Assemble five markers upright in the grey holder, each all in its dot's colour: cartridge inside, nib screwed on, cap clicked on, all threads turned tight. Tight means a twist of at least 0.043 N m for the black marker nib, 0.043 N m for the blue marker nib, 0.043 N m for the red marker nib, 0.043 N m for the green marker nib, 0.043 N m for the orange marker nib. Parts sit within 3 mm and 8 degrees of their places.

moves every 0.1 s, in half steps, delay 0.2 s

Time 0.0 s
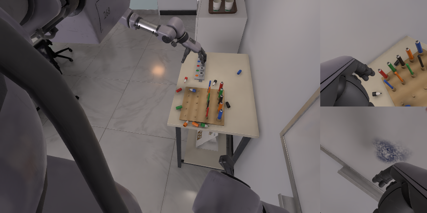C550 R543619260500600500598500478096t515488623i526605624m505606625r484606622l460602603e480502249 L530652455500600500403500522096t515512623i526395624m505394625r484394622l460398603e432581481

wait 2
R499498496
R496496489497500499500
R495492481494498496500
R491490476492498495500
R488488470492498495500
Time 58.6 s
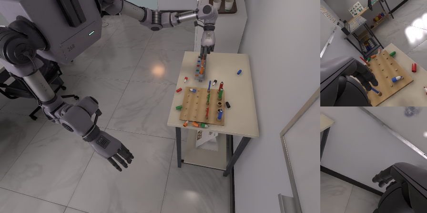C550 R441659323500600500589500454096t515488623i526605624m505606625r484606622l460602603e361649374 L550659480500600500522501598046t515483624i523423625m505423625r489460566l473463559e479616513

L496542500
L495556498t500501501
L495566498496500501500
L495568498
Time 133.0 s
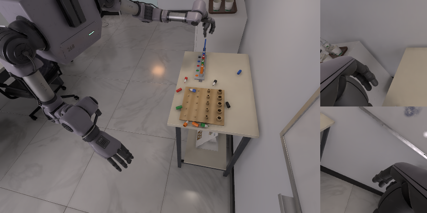C550 R441659323500600500589500454096t515488623i526605624m505606625r484606622l460602603e361649374 L566656536500600500426500433046t515483624i523423626m505422625r489460566l473462559e465611532

L505512485
L502512493
L499512503
L497514503
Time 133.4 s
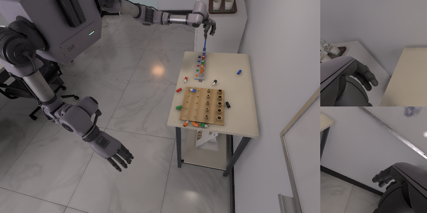C550 R441659323500600500589500454096t515488623i526605624m505606625r484606622l460602603e361649374 L567657534500600500426500433046t515483624i523423626m505422625r489460566l473462559e466614529

L496520500
L493526498
L493532498
L493536498
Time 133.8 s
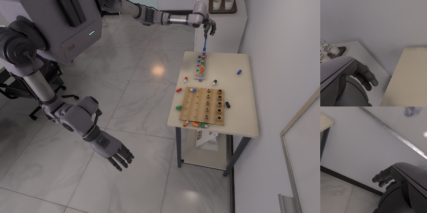C550 R441659323500600500589500454096t515488623i526605624m505606625r484606622l460602603e361649374 L567659534500600500426500433046t515483624i523423626m505422625r489460566l473462559e466615528

L492550497
L492566497t501501501
L490578497
L490580497
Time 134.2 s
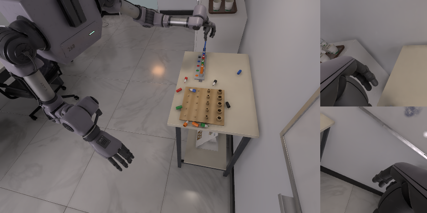C550 R441659323500600500589500454096t515488623i526605624m505606625r484606622l460602603e361649374 L567665534500600500426500433046t514483624i523423626m505422625r489460566l473462559e466618525

L490580497
L490576497
L490562495503498497500t502498501
L490544497t502498500
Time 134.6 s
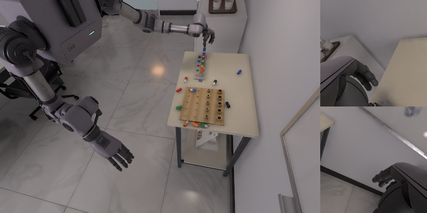C550 R441659323500600500589500454096t515488623i526605624m505606625r484606622l460602603e361649374 L567677534499600499426499433048t514486625i523423626m505422625r489460566l473462559e466623519

L489536498
L487534499t503497500
L486534497t503495500
hold
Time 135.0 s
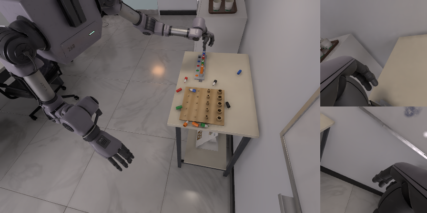C550 R441659324500600500589500454096t515488623i526605624m505606625r484606622l460602603e361649374 L567679534500600500426500433050t514487624i523423626m505422625r489460566l473462559e466624518

L486534497t503494501
Lt503494501
L486532497t502496501i500502500m500502500
L489524498t501494500i499506500m500505500
L491514499t501491500
L496506500t501495500i499506500m500505500
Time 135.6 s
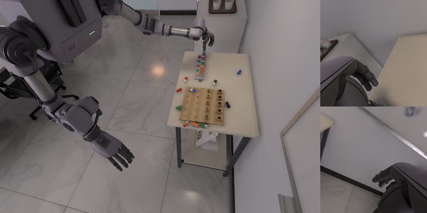C550 R441659323500600500589500454096t515488623i526605624m505606625r484606622l460602603e361649374 L567679534499600499426499433047t514486624i523425626m505424625r489460566l473462559e466624518

L498496501501500497500t501495500m500504500
L497480499501502497500t501495500
L495462493504504499500t500495500
L481460473509516501500t500499500
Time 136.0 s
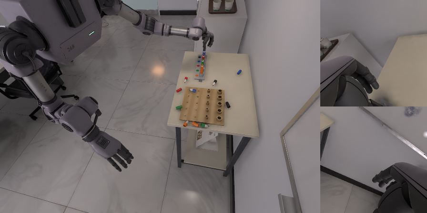C550 R440659323500600500589500454096t515488623i526605624m505606625r484606622l460602603e361649374 L567678534500600499426499433035t515480624i522430626m505430625r489460566l473462559e465624519

L461472449514530503500t501491499i500505499m500505499r500500499l500500499
L437496421519542503500t500498500i500500499m500501500r500500501l500501500
L424514403523552504500i500499500m500499500
L415524392526560505500r500500501l500500501
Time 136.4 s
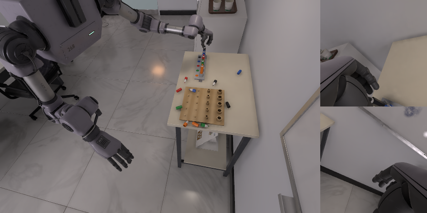C550 R441659323500600500589500454096t515488623i526605624m505606625r484606622l460602603e361649374 L559672525500600509414504448026t516474624i522433625m505433625r489460565l473462559e457624526

L417526393526560507500
L415526392526560507500
L418528395524558506500
L416538395526558505500
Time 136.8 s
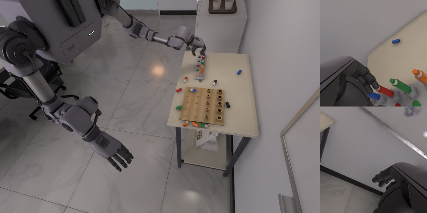C550 R440659323500600500589500454096t515488623i526605624m505606625r484606622l460602603e361649374 L542676503504596528401507490031t515476624i523430626m505430625r489460566l473462560e441634521

L421550402524554506500
L437564421519544505500
L457574444512532504500
L478566472505516502500
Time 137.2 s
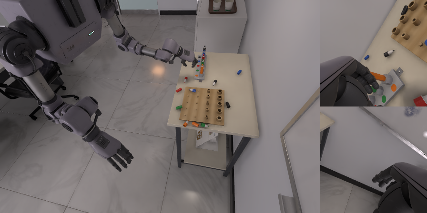C550 R440659323500600500589500454096t515488623i526605624m505606625r484606622l460602603e361649374 L527684485513591540403503525031t515476624i523430626m505430625r489460566l473462560e426643508

L492550490503506501500
L499528498500502500500
L500510500
L500502500
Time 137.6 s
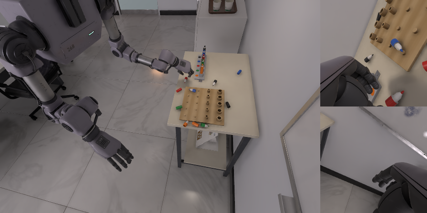C550 R440659323500600500589500454096t515488623i526605624m505606625r484606622l460602603e361649374 L523696480516589543407500536031t515476624i523430626m505430625r489460566l473462560e418646497

hold
L500502500
L501512502
L500526506
L503534507
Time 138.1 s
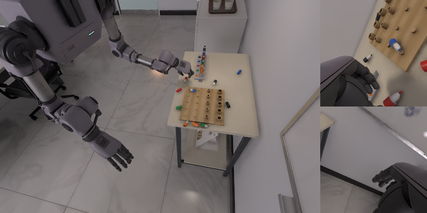C550 R440659323500600500589500454096t515488623i526605624m505606625r484606622l460602603e361649374 L523697480517589542407500536031t515476624i523430626m505430625r489460566l473462560e418647497

L503534507
L503532507
L502528506
L501516504
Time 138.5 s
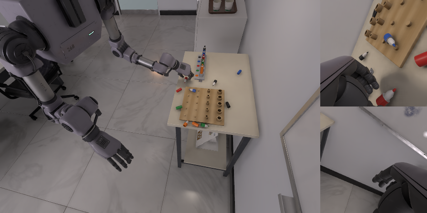C550 R441659323500600500589500454096t515488623i526605624m505606625r484606622l460602603e361649374 L524704481516589542407500536031t515476624i523430626m505430625r489460566l473462560e419647497

hold
hold
hold
Lt500496500i500504500m500503500
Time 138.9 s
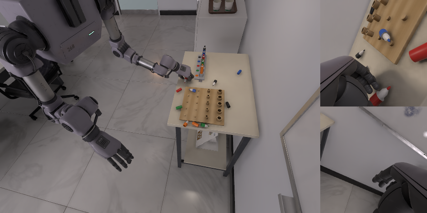C550 R441659323500600500589500454096t515488623i526605624m505606625r484606622l460602603e361649374 L524707482517589542407501536030t515476624i522431625m505430625r489460566l473462560e419647497

Lt500494500i500505500m500505500
Li499506500
Lt500495500i499506500m500505500
Lt500496500i499506500m500505500
Lt500496500i499506500m500505500
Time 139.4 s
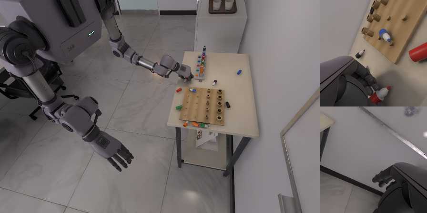C550 R441659323500600500589500454096t515488623i526605624m505606625r484606622l460602603e361649374 L524707482517589542407501536019t515470624i522436626m505435625r489460566l473462560e419647497

Lt500501500i500502500m500502500
Lt500494498i500504498m500502499r500500499l500500499
Lt501488496i500506497m500503498r500500497l500500497
Lt502483495i499508497m500505497
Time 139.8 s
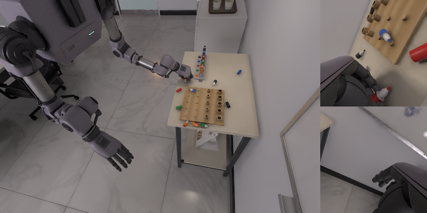C550 R441659323500600500589500454096t515488623i526605624m505606625r484606622l460602603e361649374 L524707482517589542407501536017t515470625i522439626m505438626r489460566l473462560e419647497

L500490500t502487496i499506498m500505498r500500497
L500470500503502501500t501491498m500504499r500500497l500500498
L504458505515510500500r500500497l500500498
L511462511537524503500m500504498r500500497l500500498
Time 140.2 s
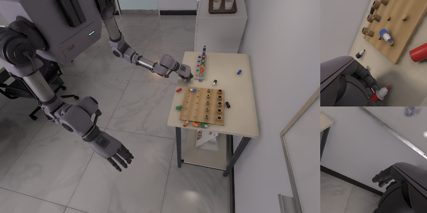C550 R440659323500600500589500454096t515488623i526605624m505606625r484606622l460602603e361649374 L524705482516589542407500536015t515468624i522438625m505438625r489460563l473462557e419647497

L513472516555536504500t501490497r500500497l500500498
L516480519565544507500
L517484526570546509500i500505499r500499497l500499498
L515486528573546510500
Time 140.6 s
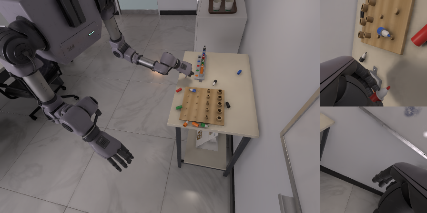C550 R441659323500600500589500454096t515488623i526605624m505606625r484606622l460602603e361649374 L526698485525574562415485551015t515468624i522439625m505438625r489460559l473462554e420647496

L515486528573544510500
L515486528573544512500i499506498r500499499l500499498
L516486530574544514500
L515486533575542516500
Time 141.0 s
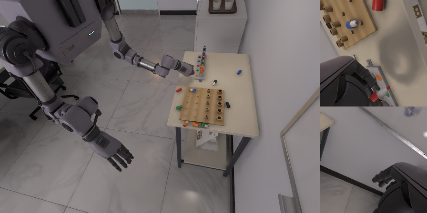C550 R440659323500600500589500454096t515488623i526605624m505606625r484606622l460602603e361649374 L530693492545538581437450559015t515468624i522438626m505438625r488459557l473461553e421648493

L513486534574538518500
L515486533574538518500
L516486535574538520500
L516484537575538522500
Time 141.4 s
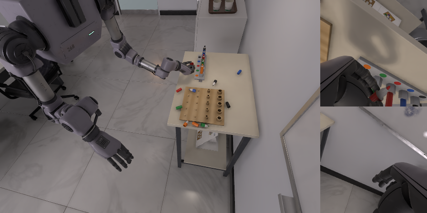C550 R440659323500600500589500454096t515488623i526605624m505606625r484606622l460602603e361649374 L535688499569498572463413533015t515468624i522438625m505438625r488458556l472461551e422647496

L517482538575536522500
L516482537575534522500
L516480537576532524500
L516478537576532524500
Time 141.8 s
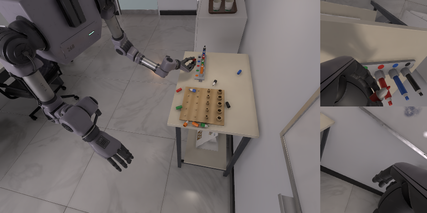C550 R440659323500600500589500454096t515488623i526605624m505606625r484606622l460602603e361649374 L539684505585479548479402494015t515468624i522438625m505438625r488458556l472461551e424646501

L517478538576530524500
L517476538576528524500
L519476538576528524500
L519474538579528525500
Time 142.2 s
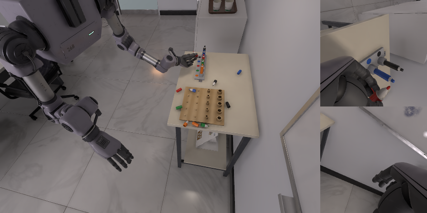C550 R441659323500600500589500454096t515488623i526605624m505606625r484606622l460602603e361649374 L543679512597479510489420441015t515468624i522438625m505438625r488458556l472461551e426641512

L520474535579524525500
L519474533580522524500
L521476531577522526500
L518482529569520522500t502491498r500499499l500499500
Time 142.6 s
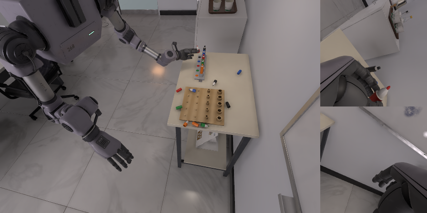C550 R440659323500600500589500454096t515488623i526605624m505606625r484606622l460602603e361649374 L547675518599496487487457411015t515468624i522438625m505438625r488458556l472461551e428637520

L515496522554514518500
L509516512531508509500
L503522501514502503500t501490497
L500514500
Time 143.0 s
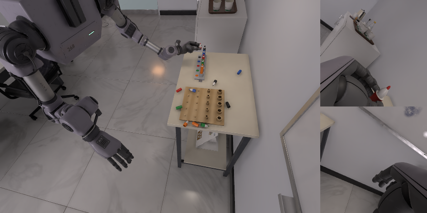C550 R441659323500600500589500454096t515488623i526605624m505606625r484606622l460602603e361649374 L551674523596520478478498403015t515468624i522438625m505438625r488457556l472460551e432631527

L498504501501500502500
hold
L500500500
hold
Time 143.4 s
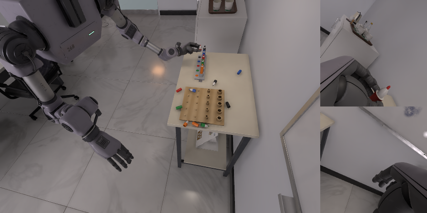C550 R441659323500600500589500454096t515488623i526605624m505606625r484606622l460602603e361649374 L550676523595521478477500403015t515468624i522438625m505438625r488457555l472460551e432632526

L504502494
L509502486497500499500
L515504479
L518504476497500499500
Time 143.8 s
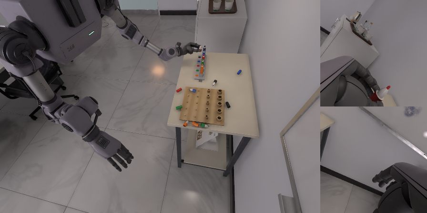C550 R440659323500600500589500454096t515488623i526605624m505606625r484606622l460602603e361649374 L551677522595521478477500403015t515468624i522438625m505438625r488457555l472460551e432633525

L518506476
L518506476497500499500
L514506480
L506508489498500501500
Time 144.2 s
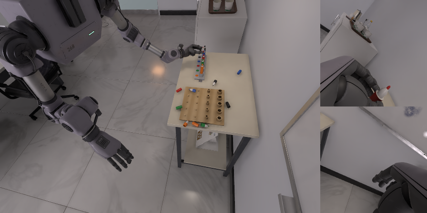C550 R440659323500600500589500454096t515488623i526605624m505606625r484606622l460602603e361649374 L555678517596519478478498403015t515468624i522438625m505438625r488457555l472460551e435636519

L501512497
L501514502
L500514500
L500512500
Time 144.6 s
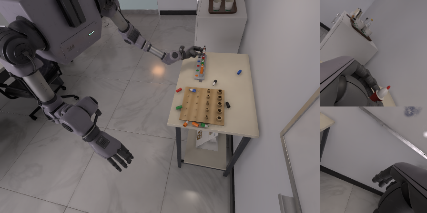C550 R440659323500600500589500454096t515488623i526605624m505606625r484606622l460602603e361649374 L556680515595520477478497403015t515468624i522438625m505438625r488457555l472460551e436637517

L500510500
L500510500
L500508500
hold
